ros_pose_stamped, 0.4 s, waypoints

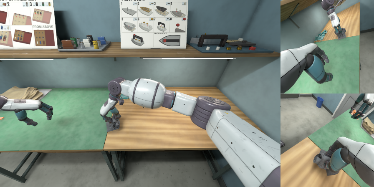R 675 171 846, 6 -25 -97, -21 94 -26, 8, tips 21 46 152, 30 73 154, 6 76 153. L 612 562 921, 2 -2 -100, -67 74 -3, 44, tips 21 -26 153, 30 -91 155, 6 -90 155. Base. Head 0 37. Camera 224 0 1402, 80 0 -60, 0 -100 0
right_pose: {position: {x: 0.6751, y: 0.1706, z: 0.8456}, orientation: {x: -0.111, y: 0.985, z: -0.129, w: 0.016}}
right_gripper: {position: 0.0079}
right_thumb: {thumb_x: 0.0208, thumb_y: 0.0458, thumb_z: 0.1522}
right_index: {index_x: 0.0300, index_y: 0.0725, index_z: 0.1541}
right_middle: {middle_x: 0.0062, middle_y: 0.0755, middle_z: 0.1530}
left_pose: {position: {x: 0.6122, y: 0.5620, z: 0.9208}, orientation: {x: -0.359, y: 0.933, z: -0.012, w: 0.004}}
left_gripper: {position: 0.0444}
left_thumb: {thumb_x: 0.0214, thumb_y: -0.0257, thumb_z: 0.1534}
left_index: {index_x: 0.0301, index_y: -0.0906, index_z: 0.1547}
left_middle: {middle_x: 0.0060, middle_y: -0.0904, middle_z: 0.1547}
base: {forward: 0.0000, left: 0.0000, turn_left: 0.000}
head: {pan: 0.000, tilt: 0.648}

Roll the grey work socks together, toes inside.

right_pose: {position: {x: 0.6701, y: 0.1956, z: 0.8506}, orientation: {x: -0.112, y: 0.963, z: -0.243, w: 0.029}}
right_gripper: {position: 0.0000}
right_thumb: {thumb_x: 0.0239, thumb_y: 0.0659, thumb_z: 0.1450}
right_index: {index_x: 0.0295, index_y: 0.0586, index_z: 0.1486}
right_middle: {middle_x: 0.0061, middle_y: 0.0718, middle_z: 0.1515}
left_pose: {position: {x: 0.6072, y: 0.5870, z: 0.9258}, orientation: {x: -0.394, y: 0.919, z: -0.012, w: 0.005}}
left_gripper: {position: 0.0447}
left_thumb: {thumb_x: 0.0215, thumb_y: -0.0254, thumb_z: 0.1534}
base: {forward: 0.0000, left: -0.0001, turn_left: 0.000}
